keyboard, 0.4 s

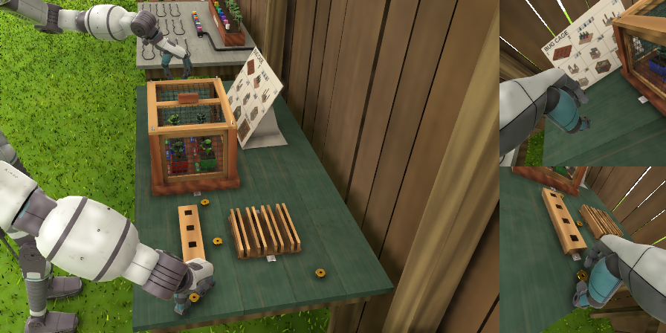R -109 929 713, 0 100 1, 56 -1 83, 23, tips 24 28 133, 25 89 135, 8 54 93. L -285 763 1729, 1 100 0, -98 1 -20, 34, tips 21 -31 153, 34 -85 155, 9 -85 155. Base. Camera 939, 2 58 82, 100 -3 0

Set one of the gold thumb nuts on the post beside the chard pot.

R> f7 s1 x1
